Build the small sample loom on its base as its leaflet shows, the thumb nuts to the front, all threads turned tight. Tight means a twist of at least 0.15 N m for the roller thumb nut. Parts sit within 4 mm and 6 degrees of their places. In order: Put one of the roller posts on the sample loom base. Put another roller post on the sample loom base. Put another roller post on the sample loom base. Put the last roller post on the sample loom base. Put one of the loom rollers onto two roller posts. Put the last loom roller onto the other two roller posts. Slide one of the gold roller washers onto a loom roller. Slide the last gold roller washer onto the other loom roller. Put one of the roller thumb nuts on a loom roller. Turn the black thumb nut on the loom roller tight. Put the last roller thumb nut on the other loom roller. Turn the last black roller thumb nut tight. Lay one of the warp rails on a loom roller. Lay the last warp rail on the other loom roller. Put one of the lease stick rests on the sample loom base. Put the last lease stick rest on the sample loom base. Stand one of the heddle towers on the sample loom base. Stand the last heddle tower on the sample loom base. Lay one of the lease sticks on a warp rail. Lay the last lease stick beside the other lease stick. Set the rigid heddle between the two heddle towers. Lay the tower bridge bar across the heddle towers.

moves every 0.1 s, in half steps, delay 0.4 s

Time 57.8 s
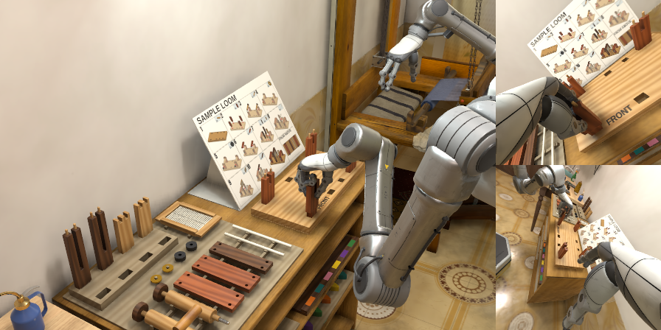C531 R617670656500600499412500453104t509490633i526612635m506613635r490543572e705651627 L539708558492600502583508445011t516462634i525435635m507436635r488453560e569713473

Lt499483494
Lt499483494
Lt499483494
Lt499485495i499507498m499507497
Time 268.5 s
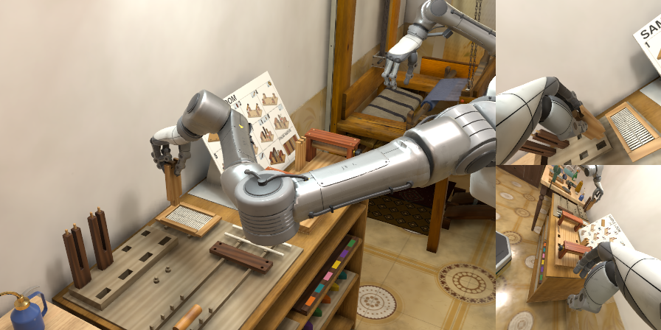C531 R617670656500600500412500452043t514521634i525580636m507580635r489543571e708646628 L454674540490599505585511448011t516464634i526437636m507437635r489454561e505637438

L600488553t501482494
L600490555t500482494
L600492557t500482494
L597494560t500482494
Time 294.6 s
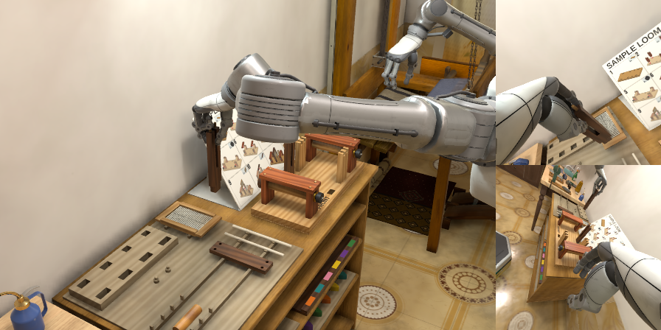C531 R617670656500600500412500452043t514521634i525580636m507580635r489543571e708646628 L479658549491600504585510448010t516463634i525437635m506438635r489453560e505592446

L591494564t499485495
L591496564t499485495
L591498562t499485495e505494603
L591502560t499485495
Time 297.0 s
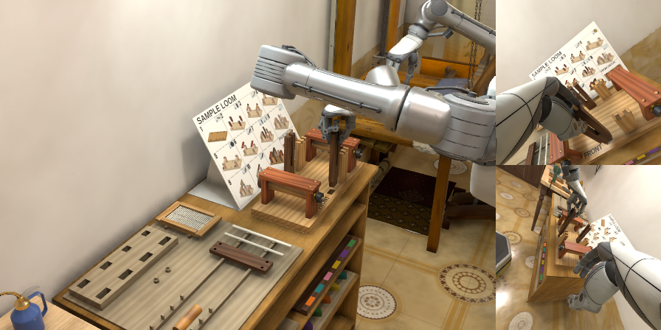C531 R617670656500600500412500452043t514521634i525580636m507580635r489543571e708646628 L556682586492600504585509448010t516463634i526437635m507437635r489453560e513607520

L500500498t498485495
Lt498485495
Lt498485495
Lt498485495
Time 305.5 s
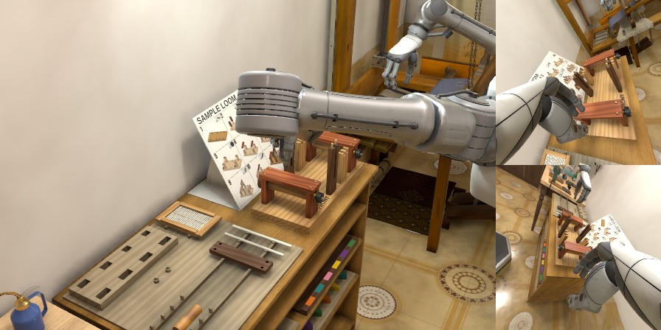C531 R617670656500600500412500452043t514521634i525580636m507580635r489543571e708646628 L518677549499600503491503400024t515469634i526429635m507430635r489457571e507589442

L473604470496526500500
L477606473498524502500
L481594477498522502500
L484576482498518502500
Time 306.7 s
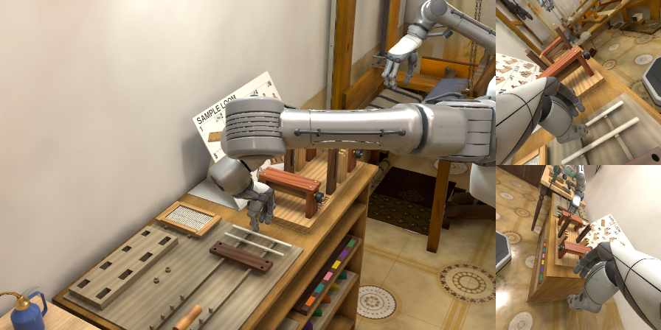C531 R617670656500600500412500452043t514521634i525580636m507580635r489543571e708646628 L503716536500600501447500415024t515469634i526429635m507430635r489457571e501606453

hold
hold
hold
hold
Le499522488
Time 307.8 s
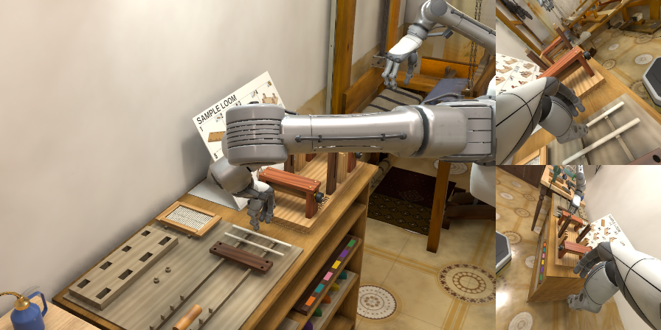C531 R617670656500600500412500452043t514521634i525580636m507580635r489543571e708646628 L503715536499600500447500415024t515469634i526429635m507430635r489457571e501609449

L502498500e509558475
Le511562475
Le513564477
Le514568484
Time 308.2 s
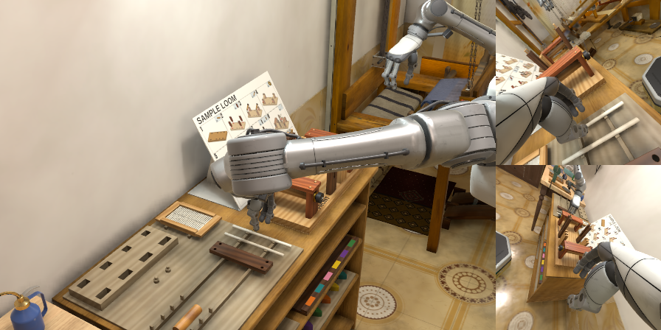C531 R617670656500600500412500452043t514521634i525580636m507580635r489543571e708646628 L503715536499600500447500415024t515469634i526429635m507430635r489457571e502619443

Le518576484
Le522582487
Le527590491
Le532598498
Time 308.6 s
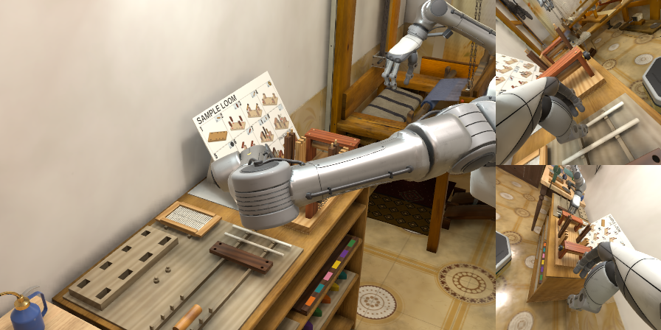C531 R617670656500600500412500452043t514521634i525580636m507580635r489543571e708646628 L503715536499600500447500415024t515469634i526429635m507430635r489457571e506634436

Le538604505
Le542606515
Le547606526
Le552604539
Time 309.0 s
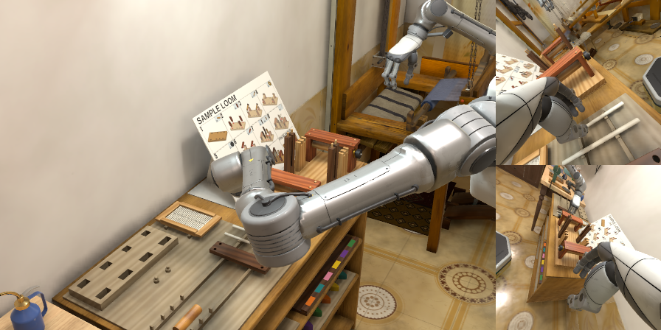C531 R617670656500600500412500452043t514521634i525580636m507580635r489543571e708646628 L503715536500600501447500415024t515469634i526429635m507430635r489457571e512652433

Le554600549
Le548582552
L504498502
hold
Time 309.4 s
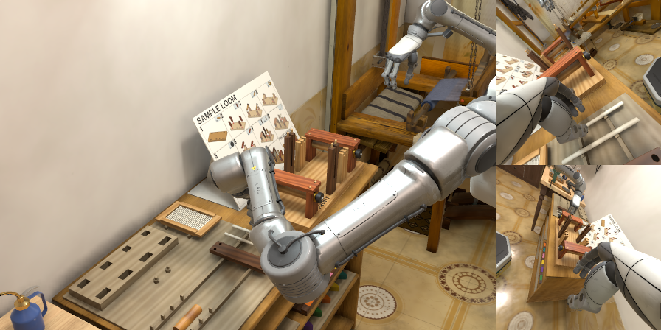C531 R617670656500600500412500452043t514521634i525580636m507580635r489543571e708646628 L502715536500600501448501415024t515469634i526429635m507430635r489457571e519669434

hold
hold
L504502500e501506510
L504520502t501497500i500504500m500504500e507514511
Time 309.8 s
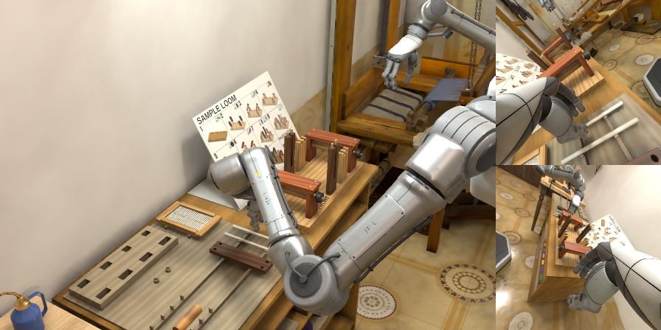C531 R617670656500600500412500452043t514521634i525580636m507580635r489543571e708646628 L503716536500600501448500415024t515469634i526429635m507429635r489457571e528685442

L504540502i499502500m500502500e511516511
L502544500498500500500t501492498i499504499m500504498r500500498e511514509
L502536500t500499500i500502500m500501500r500500501
L502518500t500498500i500502500m500502500r499500500
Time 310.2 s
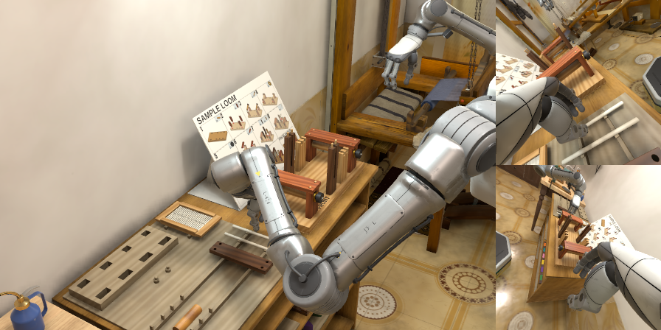C531 R617670656500600500412500452043t514521634i525580636m507580635r489543571e708646628 L503716536499600500447500415024t515469634i526429635m507429635r489457571e528685442

L502504498t500494498i500504499m499504499r500500498
Lt500502500i500499500m499500500r500500501
Lt500502501i500499501m500499501r500500501
Lt499504502i500498501
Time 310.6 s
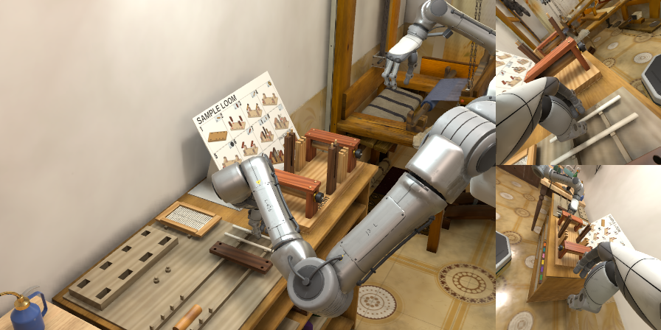C531 R617670656500600500412500452043t514521634i525580636m507580635r489543571e708646628 L503725536500600499447500415015t516464633i525433635m507433635r489457571e531688443

hold
hold
L500500498t500497500i500502500m500503500
L500500496502500500500t501494500i500505500m500506500
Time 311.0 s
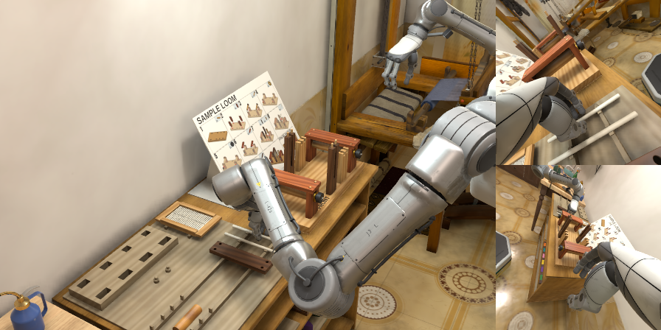C531 R617670656500600500412500452043t514521634i525580636m507580635r489543571e708646628 L503725536500600500447499415016t516465634i525433636m506434635r489457571e531688443

Lt501494500
Lt501494500i500506500m500506500
Lt501495500i500506500m500506500
Lt500500499m500501499
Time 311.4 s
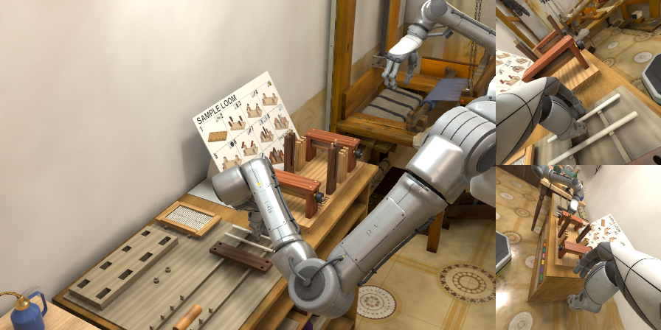C531 R617670656500600500412500452043t514521634i525580636m507580635r489543571e708646628 L503725536500600500447499415014t516465635i525434636m507435636r489457572e531688443

Lt501494498i500502499m500503498r500500499
Lt501489496i499503498m499504497r500500497
Lt502485495i499504497m499506497
L502494498t501486496r500500497
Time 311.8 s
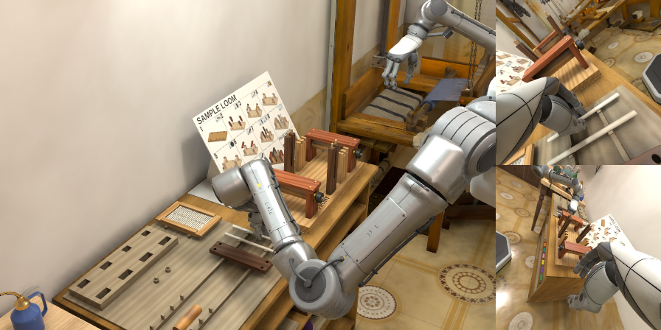C531 R617670656500600500412500452043t514521634i525580636m507580635r489543571e708646628 L503725536500600500447500415005t517461635i526440636m507440637r489457572e531688443

L502478500t501487496i499506498r500500497
L502456500t501488496r500500497
L503428504t501488496r500500497
L505406507500500498500t501488496r500499497
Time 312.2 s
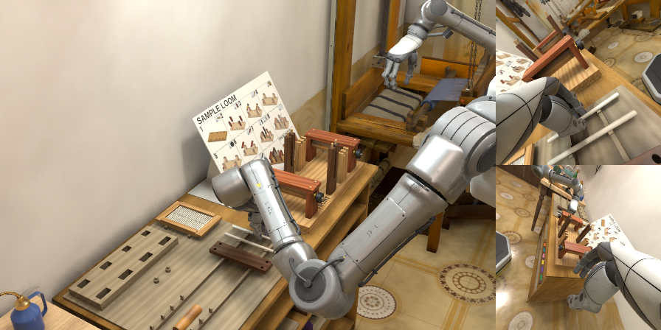C531 R617670656500600500412500452043t514521634i525580636m507580635r489543571e708646628 L503725536500600500447500415003t517459634i526440635m506440636r489457569e531688443

L507394507
L507392509t501488496r500499497e463464524
L507390509e462462528
L509390511t501488496r500499497e460458531
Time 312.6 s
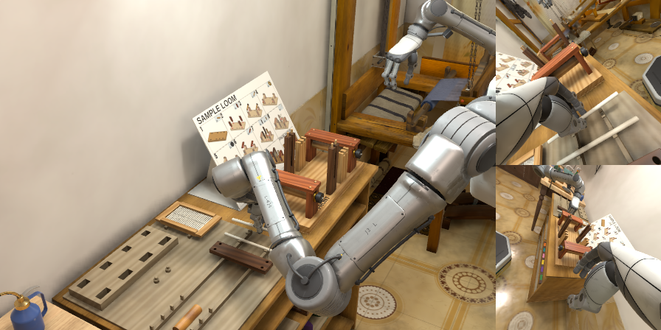C531 R617670656500600500412500452043t514521634i525580636m507580635r489543571e708646628 L503714537499600500448500415003t517459634i526440636m506440635r489456565e527684443

L517398524t501488496e461458541
L529410542t501488496r500499499e465464558
L544440564t501488496r500499499e477480574
L554470581t501488496e488496583
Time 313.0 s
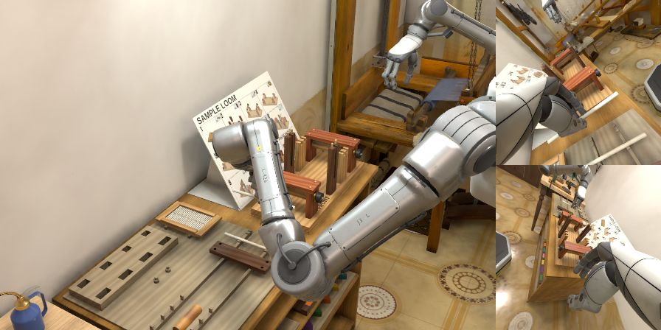C531 R617670656500600500412500452043t514521634i525580636m507580635r489543571e708646628 L505691539500600500447500415003t517459634i526440636m506440635r489455562e519676447

L559488590t501488496e497504588
L559496592t501488496e503508589
L561498590t501488496e509508592
L561498590t501488496i498507497
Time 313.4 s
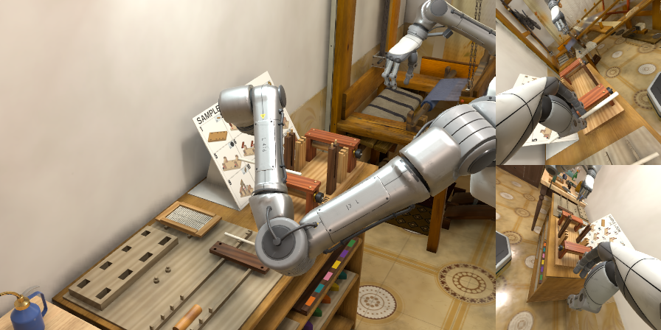C531 R617670656500600500412500452043t514521634i525580636m507580635r489543571e708646628 L512676549500600500447500415003t517459634i526440636m506440635r489454560e514671460

L561498590t501488496
L561500590t501488496
L559500590t501488496
L559500592t501488496i499506498m500505498
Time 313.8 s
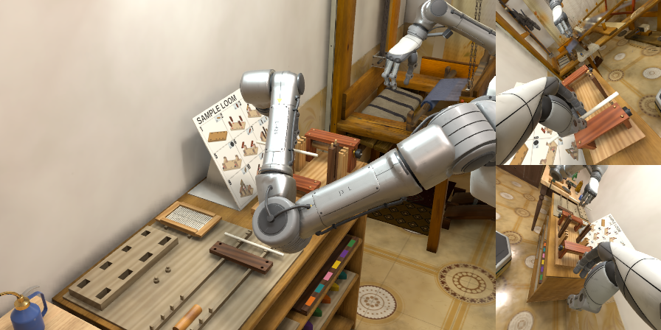C531 R617670656500600500412500452043t514521634i525580636m507580635r489543571e708646628 L524675569500600499447500415003t517459634i526440636m506440635r489454560e515672479

L561500590t501488496e535498591
L560504588t501488496e540498586
L554520581t501488496e541502572
L548538570t500488496
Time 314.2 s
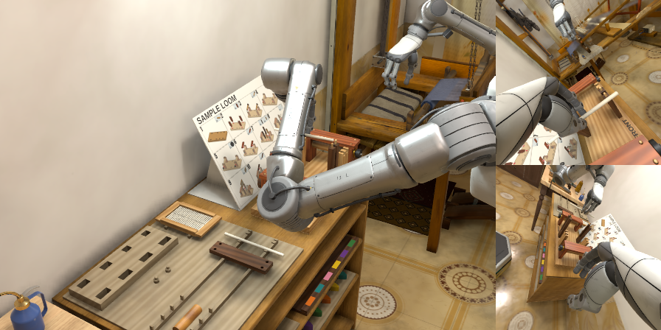C531 R617670656500600500412500452043t514521634i525580636m507580635r489543571e708646628 L536675589500600499447500415003t517459634i525440635m506440635r489454560e519671498

L532560548t500488496
L517572526t500488496
L507574509t500488496
L502562500t500488496
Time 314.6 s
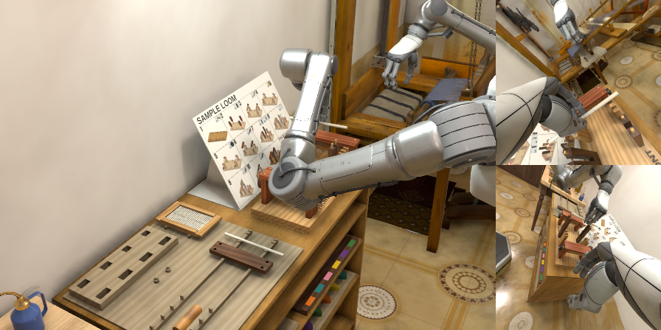C531 R617670656500600500412500452043t514521634i525580636m507580635r489543571e708646628 L548678607500600499447499415003t517459634i526440635m507440636r489454560e527671513

L500536498t500488496
Lt500488496
Lt500488496
L499498496t500488496
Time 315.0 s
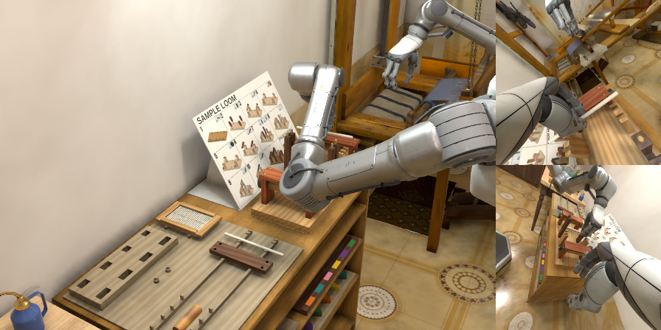C531 R617670656500600500412500452043t514521634i525580636m507580635r489543571e708646628 L552692613500600500447500415003t517459634i526440635m507440636r489454560e532676513

Lt500488496
Lt500488496
L499498496t500488496
Lt500488496
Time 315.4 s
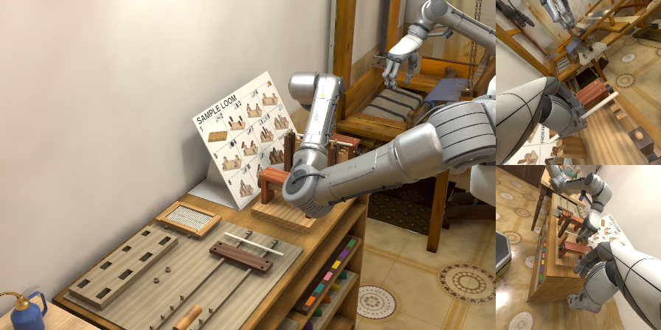C531 R617670656500600500412500452043t514521634i525580636m507580635r489543571e708646628 L552695613500600500447500415003t517459634i526440635m507440636r489454560e532677512

L499498496t500488496
Lt500488496
Lt500488496i498507497
Lt500488496
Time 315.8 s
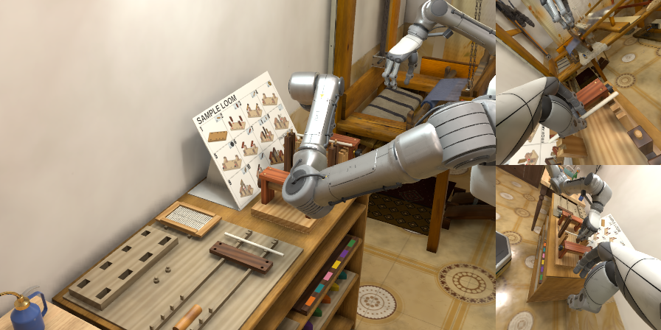C531 R617670656500600500412500452043t514521634i525580636m507580635r489543571e708646628 L552695613500600500447500415003t517459634i526440635m507440636r489454560e532677512

L500502498502502502500t500488496
L500506498503504506500t500488496
L500510498503504506500t500488496
L500508498t500488496
L500508498t500488496
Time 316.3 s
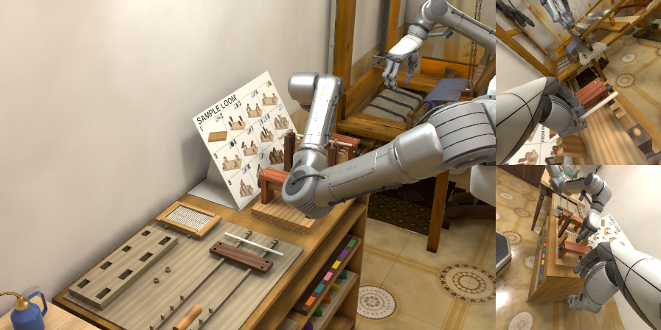C531 R617670656500600500412500452043t514521634i525580636m507580635r489543571e708646628 L552695613500600500447500415003t517459634i525440635m507440636r489454560e532678512

L500508498t500488496
L500510496t500488496i499506498
L500512496t500488496
L500510498t500488496
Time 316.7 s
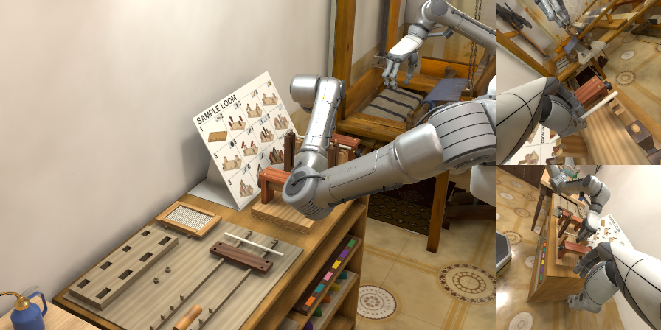C531 R617670656500600500412500452043t514521634i525580636m507580635r489543571e708646628 L552697613497600502445500416003t517459634i525440635m507440636r489454560e532678511

L500504498t500488496i499507498
Lt500488496
Lt500488496
Lt500488496
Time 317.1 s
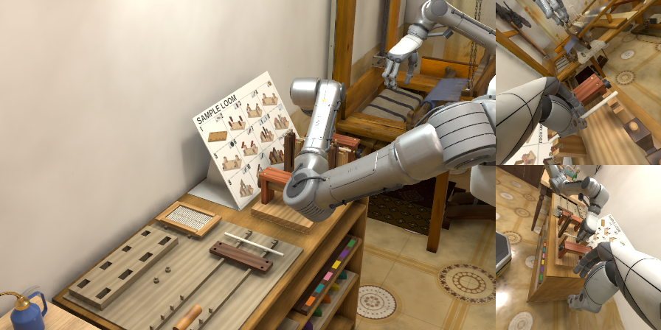C531 R617670656500600500412500452043t514521634i525580636m507580635r489543571e708646628 L552700613497600502445500416003t517459634i525440635m507440636r489454560e533679511

Lt500494498i499503499m500503499
L500498496502500500500t500499500i499500500m500501500
Lt500501500i500499500m500499500
hold
L498484498t500501500i500499500m500499500
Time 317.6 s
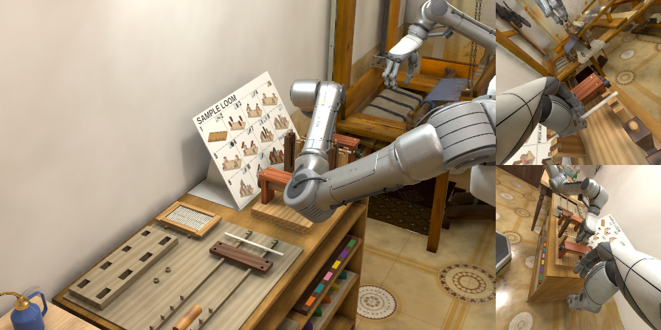C531 R617670656500600500412500452043t514521634i525580636m507580635r489543571e708646628 L552700613497600502446500416003t517459634i526440636m507440636r489454560e533679511

L498460498i500499500m500498500
L500428498t499505500i500495500m500495500r500500501
L500404496m500495500r500502505
L488402480r500503507
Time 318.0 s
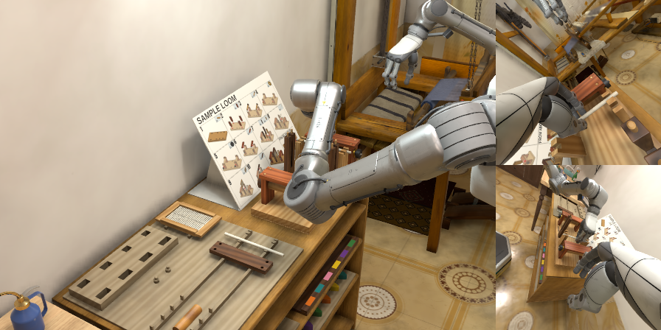C531 R617670656500600500412500452043t514521634i525580636m507580635r489543571e708646628 L552700613497600503446500416007t517461635i526438636m507439636r489454560e533680510

L470422452498500500500t500501500r500503507
L453452426m500500499r500501506e465490457
L443478408498500498500r500500504e468508434
L438496400r500500503
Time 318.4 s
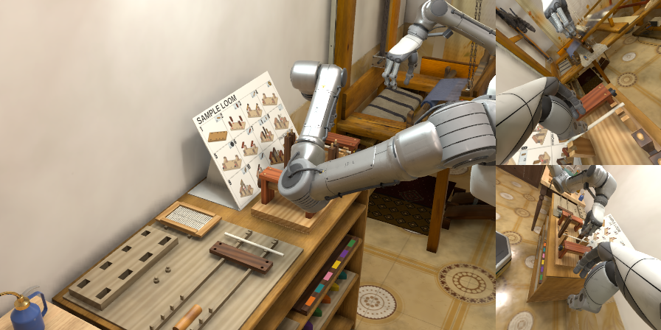C531 R617670656500600500412500452043t514521634i525580636m507580635r489543571e708646628 L551682612496600503446501416016t516466635i526434636m507434636r489456564e528672513

L436500399498500498500
L438500400
L438500402496498498500
L438502402
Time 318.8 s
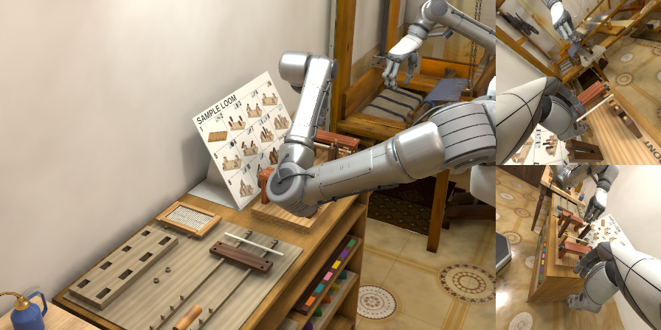C531 R617670656500600500412500452043t514521634i525580636m507580635r489543571e708646628 L540676594497600503446501416016t516466635i526433636m507434635r489457570e521672500

L438502400e487498412
L438500400498500498500e492498416
L438500402
L440506402
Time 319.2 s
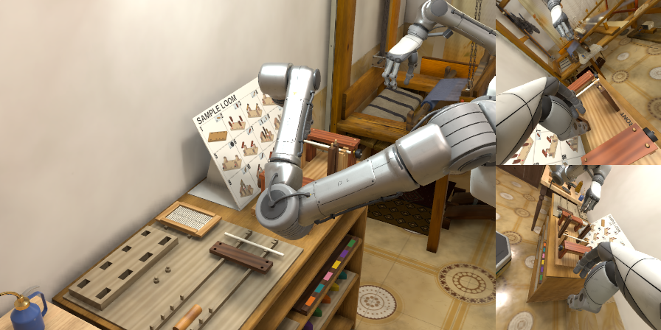C531 R617670656500600500412500452043t514521634i525580636m507580635r489543571e708646628 L527676574498600502447501416016t516466635i526433636m507434635r489457571e515672480

L440514402
L443530408496498498500
L448552417e521512432
L458578432e531526445
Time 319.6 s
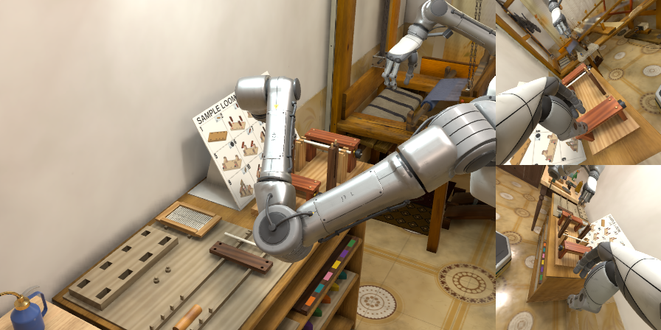C531 R617670656500600500412500452043t514521634i525580636m507580635r489543571e708646628 L514676553499600502447501415016t516466635i526433636m507434635r489457571e514671460

L470594450e535534458
L477604461
L482608466
L485596472
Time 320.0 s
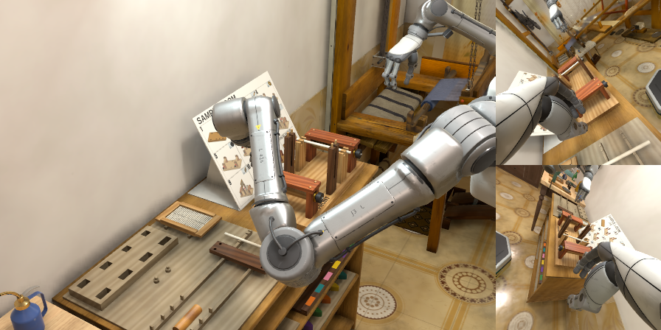C531 R617670656500600500412500452043t514521634i525580636m507580635r489543571e708646628 L503686536500600501447501415016t516466635i526433636m507434635r489457571e519674444

L489578476
L494552485
hold
L500502498
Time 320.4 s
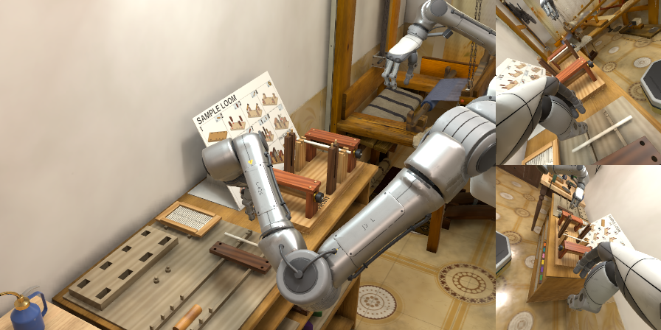C531 R617670656500600500412500452043t514521634i525580636m507580635r489543571e708646628 L498708529501600501447501415016t516466635i526433636m507434635r489457571e526680438

hold
L502498498
hold
hold
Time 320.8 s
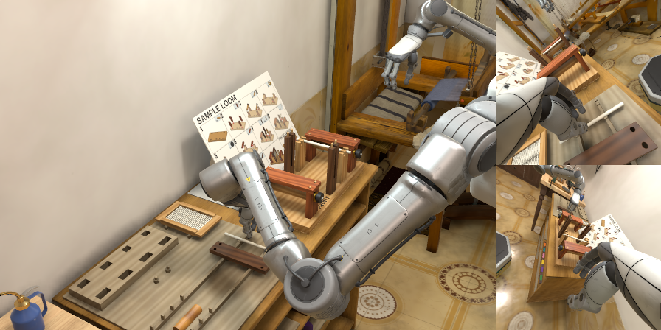C531 R617670656500600500412500452043t514521634i525580636m507580635r489543571e708646628 L497715527500600501447500415016t516466635i526433636m507434635r489457571e528682436

L504496500
L506496501
L504498500
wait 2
L500522498
L500544498498502500500
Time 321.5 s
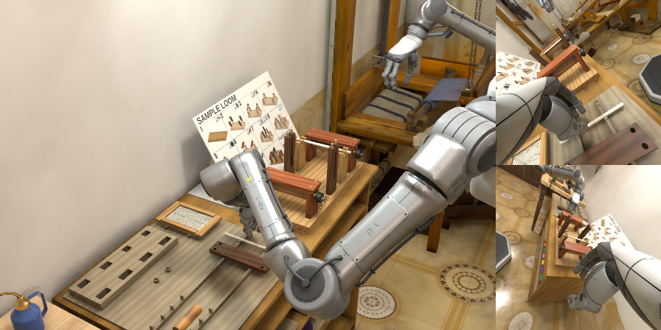C531 R617670656500600500412500452043t514521634i525580636m507580635r489543571e708646628 L498715527500600500447500415016t516466635i526433636m507434635r489457571e528682436

L502548498
L502536500500500500500
L500520498
hold
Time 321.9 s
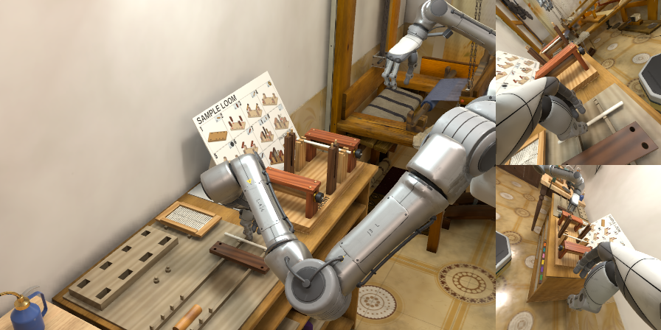C531 R617670656500600500412500452043t514521634i525580636m507580635r489543571e708646628 L498720527500600500447500415016t516466635i526433636m507434635r489457571e529684437

hold
hold
Lt501495500i500505500m500503501
Lt501494500i500506500m500505500e503506508
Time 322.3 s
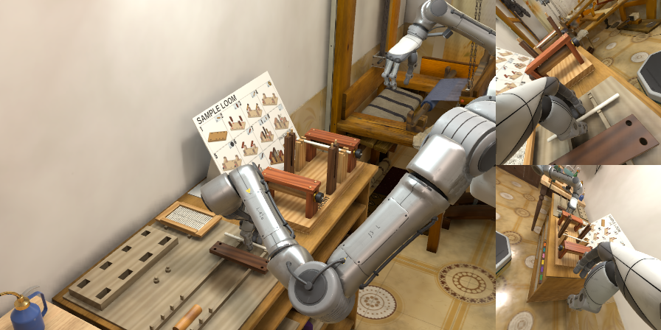C531 R617670656500600500412500452043t514521634i525580636m507580635r489543571e708646628 L498725527500600500447500415016t516466635i526433636m507434635r489457571e530685437

Lt501494500i500506500m500505500
Lt501494500i500507500m500506500
Lt500499500m500505500
Lt500497499i500503499m500501499
Lt501492497i499504498m500502498r500499499
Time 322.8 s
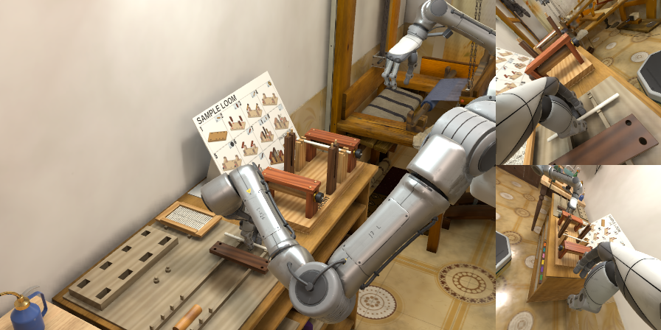C531 R617670656500600500412500452043t514521634i525580636m507580635r489543571e708646628 L498725527500600500447500415007t517461635i526438636m507438635r489457571e531686438

Lt502487495i498505497m499503497r500500497
Lt502486495i498507497m499505497
L502494500t501488496r500500497
L502478500t501488496m500505498r500500497
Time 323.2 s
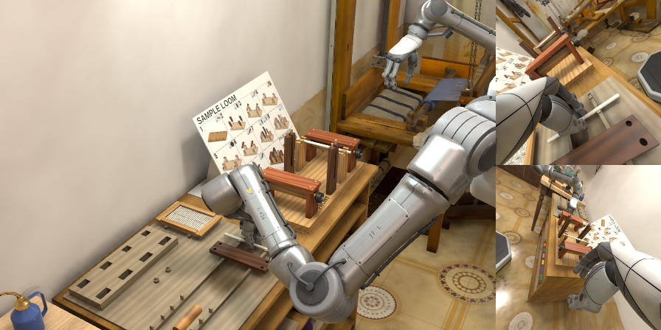C531 R617670656500600500412500452043t514521634i525580636m507580635r489543571e708646628 L498725527500600500447500415005t517461635i526440636m507439635r489457571e531686438

L504454500t501488496r500500497
L506424503t501488496r500499497
L505402507t501488496r500499497
L507392509500500498500t501488497r500499497
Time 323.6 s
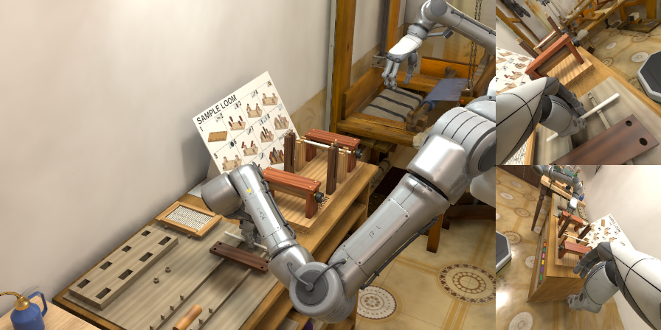C531 R617670656500600500412500452043t514521634i525580636m507580635r489543571e708646628 L498724527500600500447500415003t517459634i526440636m506440635r489457567e531685438

L507388509502500498500t501488497r500499497
L507388509t501488496e463462520
L508388513502500498500t501488496r500499498e464464528
L521398529504500497500t501488496r500498499
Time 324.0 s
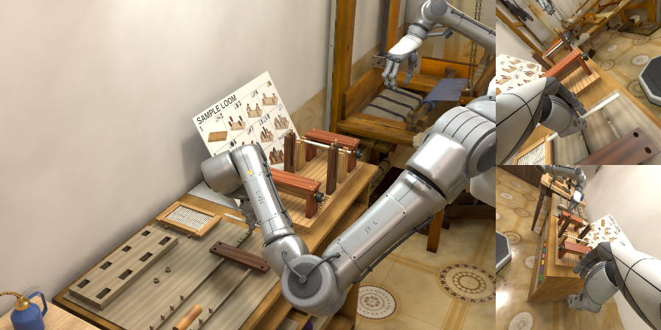C531 R617670656500600500412500452043t514521634i525580636m507580635r489543571e708646628 L499705529500600500447500415003t517459634i526440636m507439635r489456563e525679438

L534414549507500495500t501488496
L546446570509500493500t501488496
L556476584511500491500t501488496
L561494590513500492500t501488496
